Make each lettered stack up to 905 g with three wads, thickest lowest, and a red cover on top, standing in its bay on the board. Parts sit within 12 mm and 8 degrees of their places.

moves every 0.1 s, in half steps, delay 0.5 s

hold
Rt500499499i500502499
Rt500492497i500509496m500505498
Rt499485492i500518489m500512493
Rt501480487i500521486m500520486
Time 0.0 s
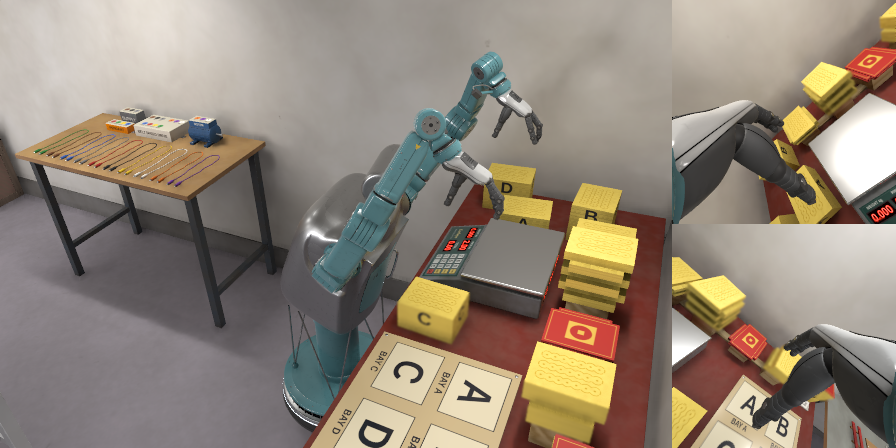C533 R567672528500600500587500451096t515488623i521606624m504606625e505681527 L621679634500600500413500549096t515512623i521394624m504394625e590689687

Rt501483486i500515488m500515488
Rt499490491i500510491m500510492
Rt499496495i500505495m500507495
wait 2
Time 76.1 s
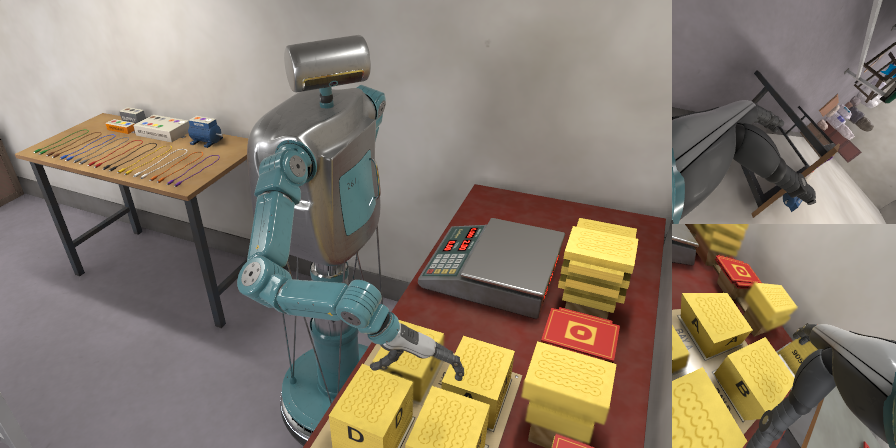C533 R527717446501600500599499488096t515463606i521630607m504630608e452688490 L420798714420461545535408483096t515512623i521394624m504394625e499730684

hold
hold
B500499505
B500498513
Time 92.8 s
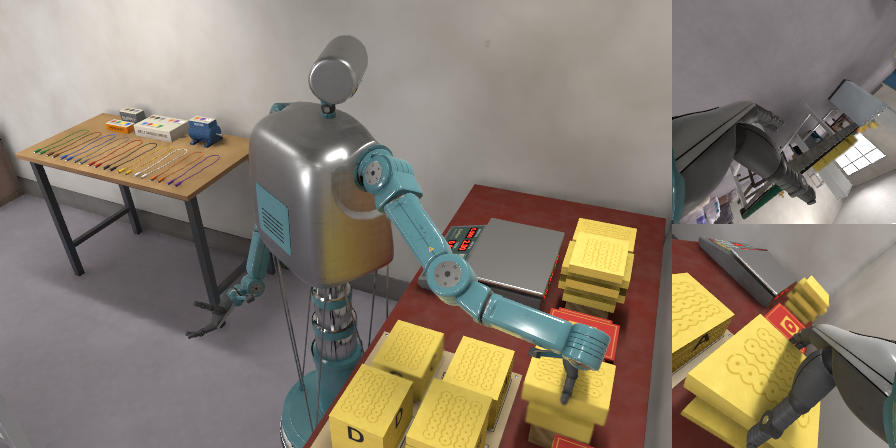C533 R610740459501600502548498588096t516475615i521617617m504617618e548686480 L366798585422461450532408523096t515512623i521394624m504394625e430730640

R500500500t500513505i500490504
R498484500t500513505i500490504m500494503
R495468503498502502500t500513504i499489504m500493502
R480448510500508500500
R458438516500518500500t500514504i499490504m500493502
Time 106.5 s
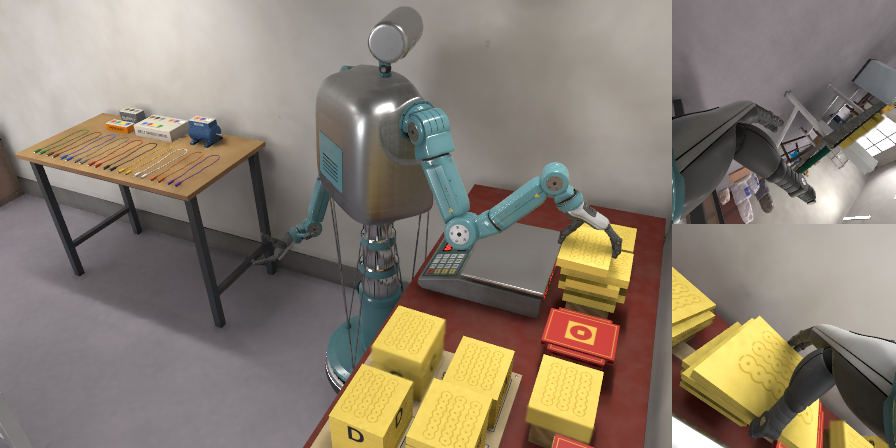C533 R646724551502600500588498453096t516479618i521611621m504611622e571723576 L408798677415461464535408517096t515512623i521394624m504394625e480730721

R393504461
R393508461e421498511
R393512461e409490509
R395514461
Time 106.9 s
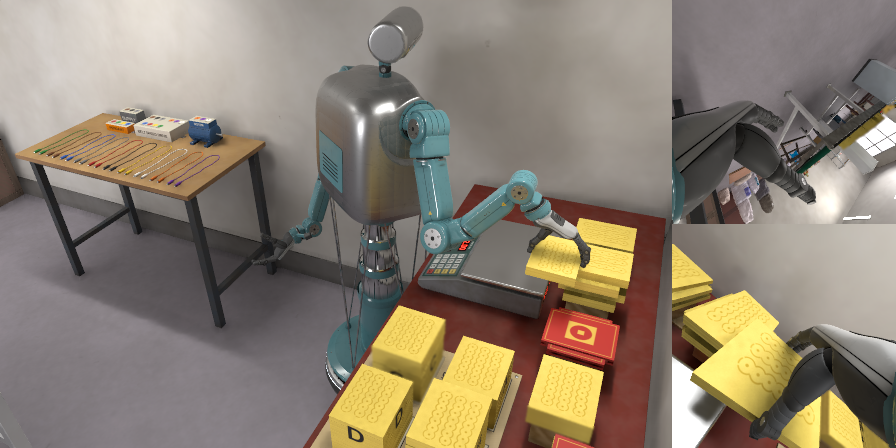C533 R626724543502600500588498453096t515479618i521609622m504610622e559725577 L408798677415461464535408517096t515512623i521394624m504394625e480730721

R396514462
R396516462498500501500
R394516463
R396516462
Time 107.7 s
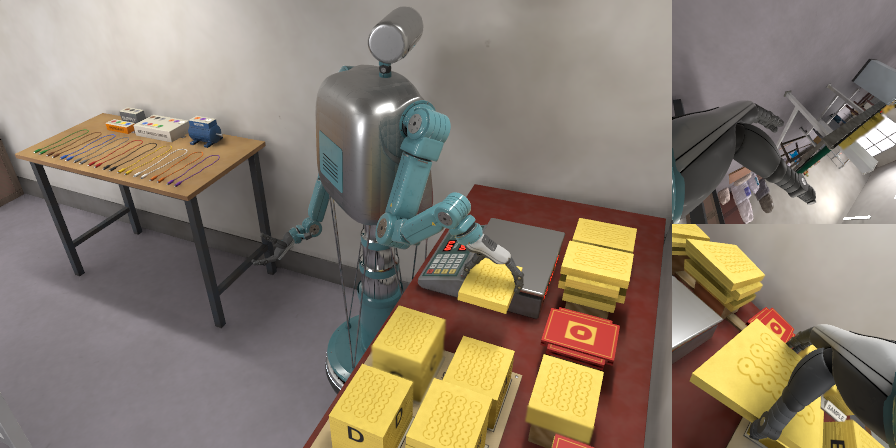C533 R578729526502600499588498453096t514478618i521609622m504610622e524722584 L408798677415461464535408517096t515512623i521394624m504394625e480730721

R396514462e466476496
R404516466
R416522470
R438534478
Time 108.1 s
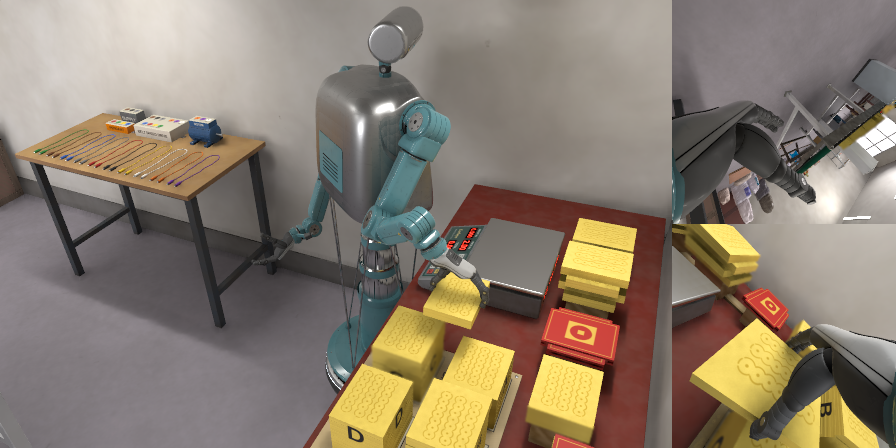C533 R558732519502600499588498453096t514478618i521609622m504610622e517720586 L408798677415461464535408517096t515512623i521394624m504394625e480730721

R460542485
R480540493e513512501
R493532498e518516502
R500518500
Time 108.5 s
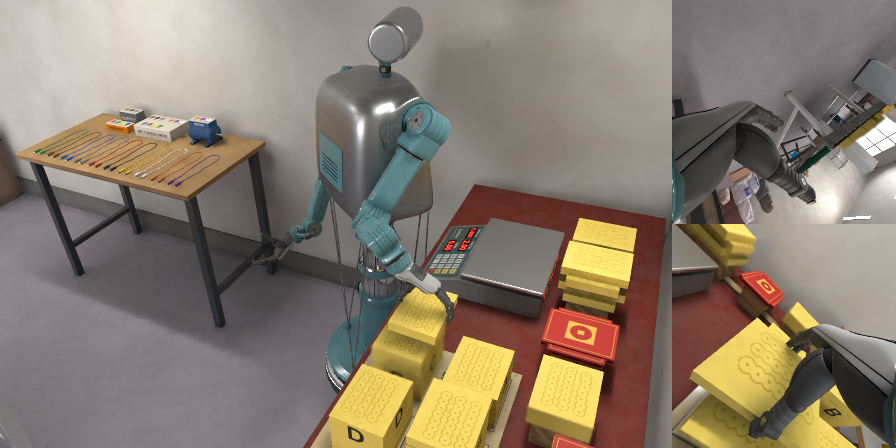C533 R535736511502600499588498453096t516479617i521609622m504610622e508713585 L408798677415461464535408517096t515512623i521394624m504394625e480730721

hold
Rt498501501i499491503
hold
hold
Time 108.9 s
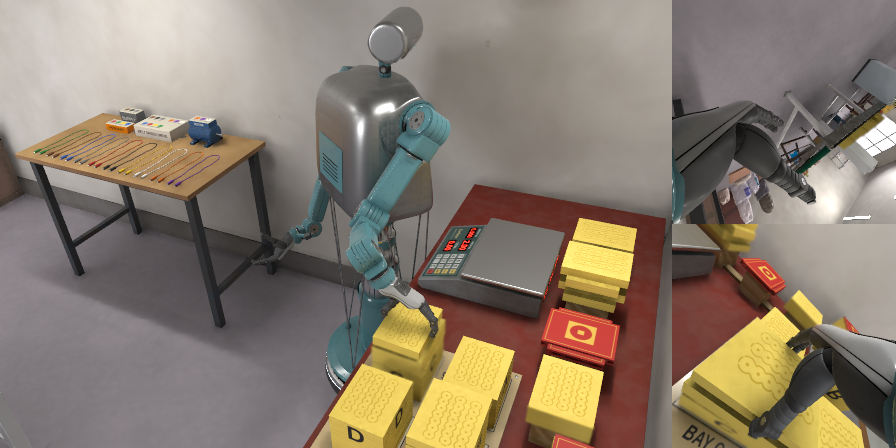C533 R529744508502600499588498453096t516479617i521609622m504610622e509714585 L408798677415461464535408517096t515512623i521394624m504394625e480730722

Rt499506502i500489504m500496502
hold
hold
hold
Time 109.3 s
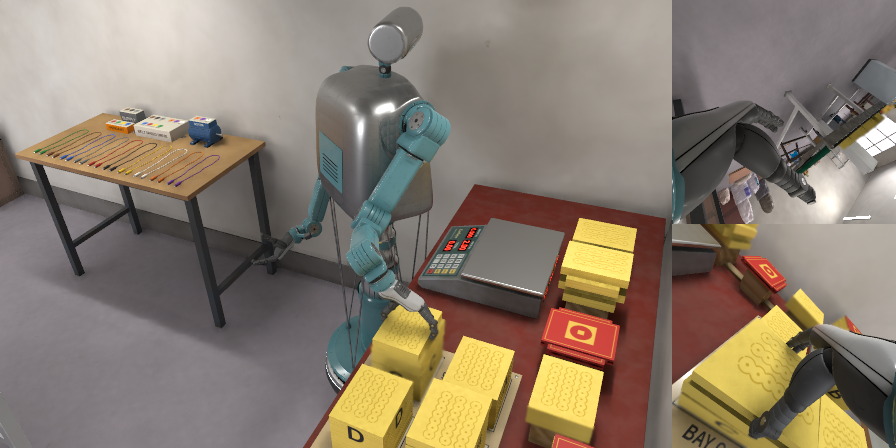C533 R529745508502600499588498453096t515478617i521609622m504610622e510715585 L408798677415461464535408517096t515512623i521394624m504394625e480730722

hold
hold
hold
hold
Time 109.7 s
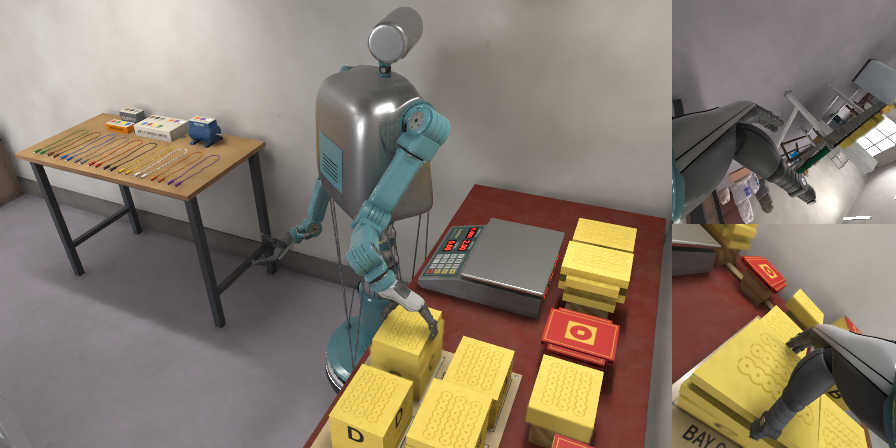C533 R529745508502600499588498453096t515479618i521609623m504609623e510715585 L408798677415461464535408517096t515512623i521394624m504394625e480730722

Rt498503502i500495502m500498501
Rt500501500i500499500m500499500
Rt499499499i500501499m500501499
Rt501498499i500501499m500502499
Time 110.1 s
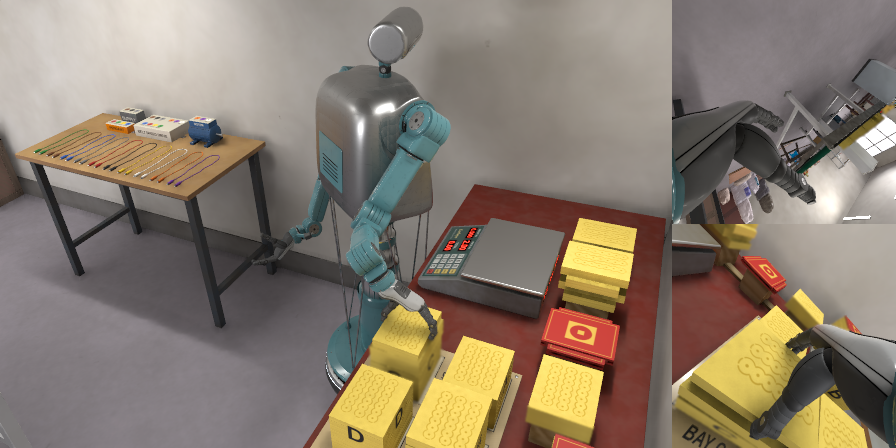C533 R529745509502600499588498453096t515479618i521608623m504608624e510715585 L408798677415461464535408517096t515512623i521394624m504394625e480730722

Rt505497499i500502499m500502499
Rt500497498i500502498m500502498
Rt501493495i500510493m500510493
Rt495489490i499512491m500513491
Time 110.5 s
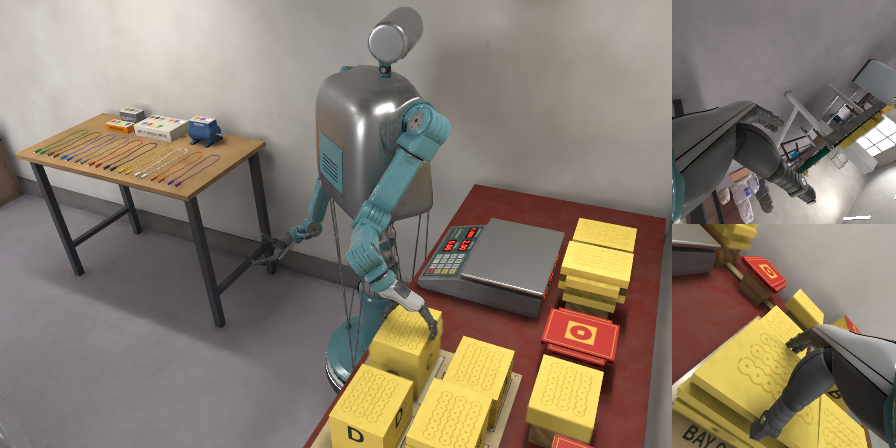C533 R529745509502600499588498453096t514478617i522610622m504609623e510715585 L408798677415461464535408517096t515512623i521394624m504394625e480730722

Rt499490492i499514490m500516489
Rt500495494i500511491m500511491
hold
Rm500503498
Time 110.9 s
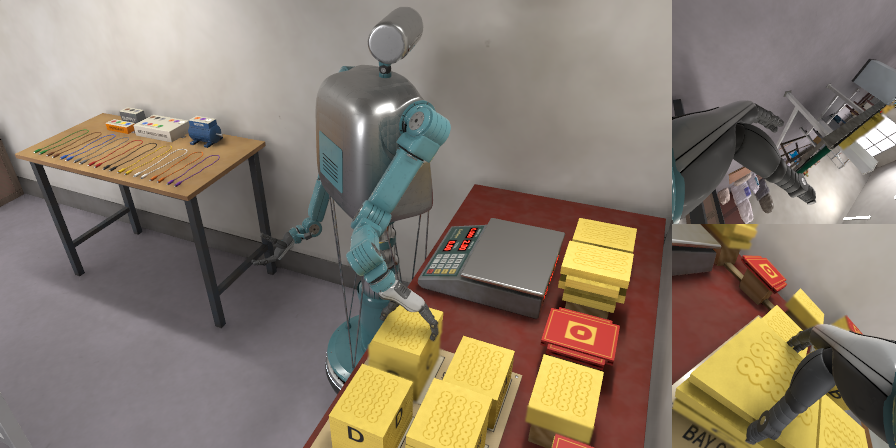C533 R529745509502600499588498453096t516475616i522612621m504612621e510715585 L408798677415461464535408517096t515512623i521394624m504394625e480730722

hold
hold
R501492502
R505476502
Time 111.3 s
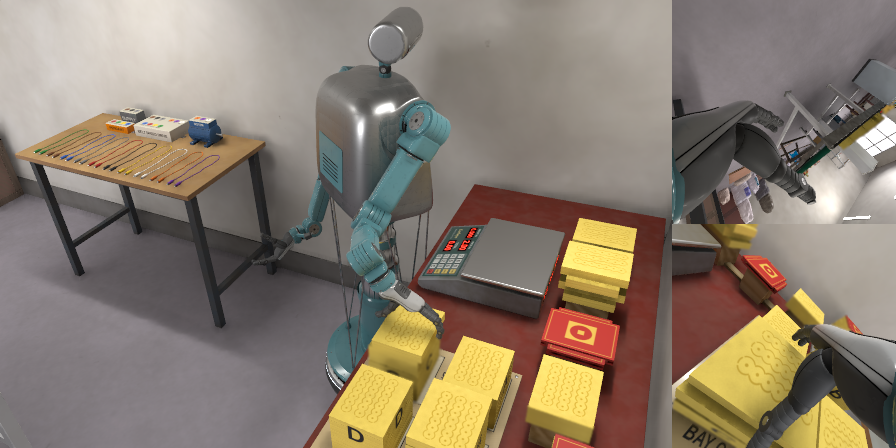C533 R529745508502600499588498453096t515464606i521629608m504629609e510715585 L408798677415461464535408517096t515512623i521394624m504394625e480730722

R519460510500496500500
R539452524500488500500
R561456537500482500500
R580472549500478500500
R592486557502474499500e525522510
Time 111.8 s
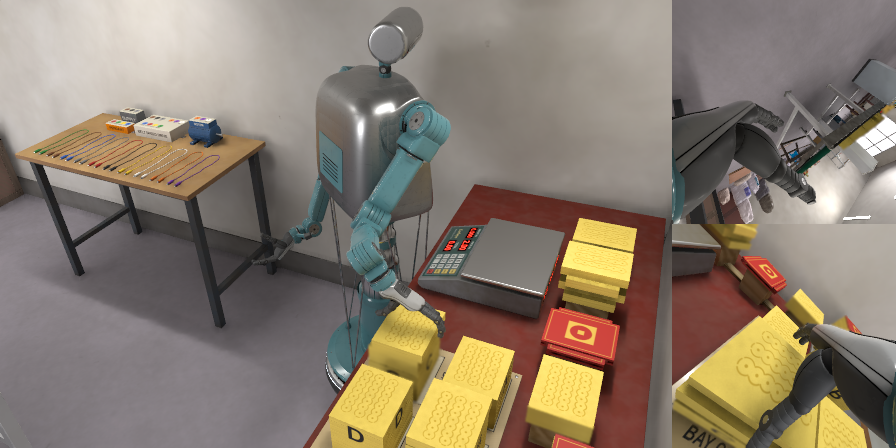C533 R529743509501600499588498453096t515464606i521630607m504631608e509714585 L408798677415461464535408517096t515512623i521394624m504394625e480730722

R597492557501472497500e531524508
R597492557499472498500e531520503
R597492557500472500500e530518499
R597492557502472499500e532516494
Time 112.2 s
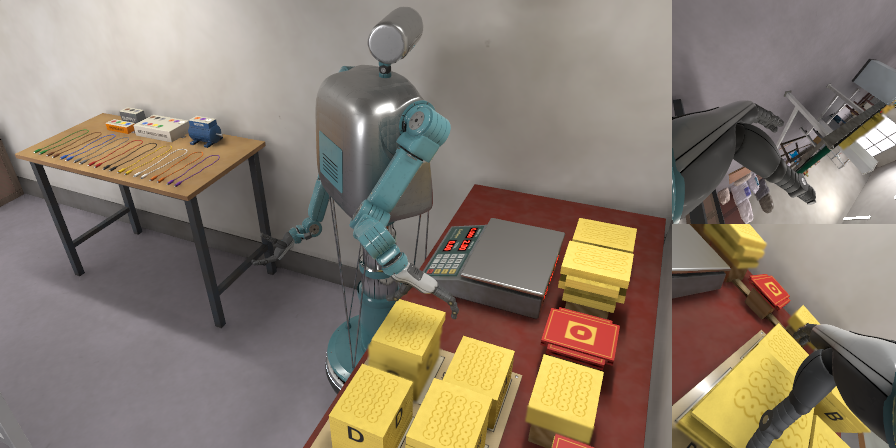C533 R539735514501600498592498462096t515464606i521630607m504631608e509714585 L408798677415461464535408517096t515512623i521394624m504394625e480730722

R597494557502472499500e522508490
R596494556500474500500e511500483
R594494556500474500500e517500477
R595492558501472497500e518494468
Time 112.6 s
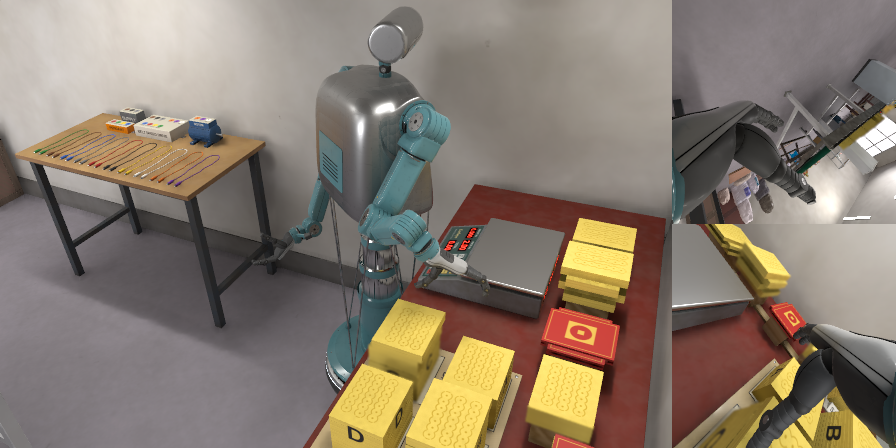C533 R560733527502600498598498481096t515464606i521630607m504631608e515719587 L408798677415461464535408517096t515512623i521394624m504394625e480730721

R597492557501472497500e526494462
R594492556500472500500e532492456
R597494557500474500500e537488450
R597496557501474497500
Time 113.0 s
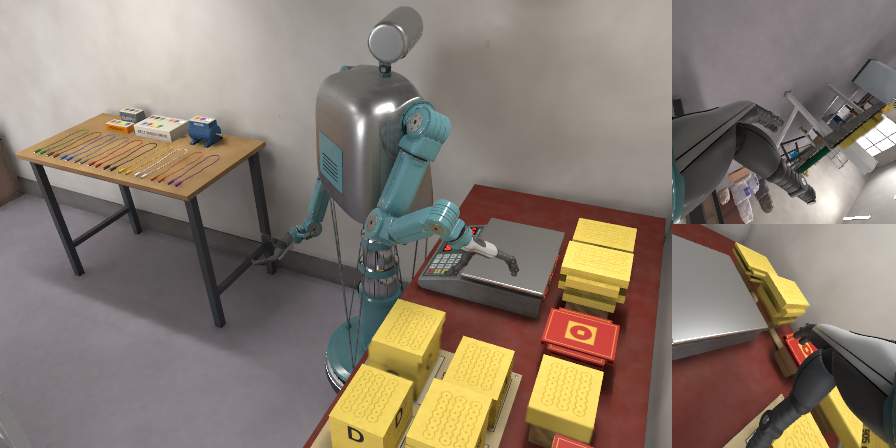C533 R583731541501600499600499503096t515464606i521630607m504631608e521721583 L408798677415461464535408517096t515512623i521394624m504394625e480730721

R597496557501472497500
R597496557499472498500
R597498557500474500500
R594498556500474500500
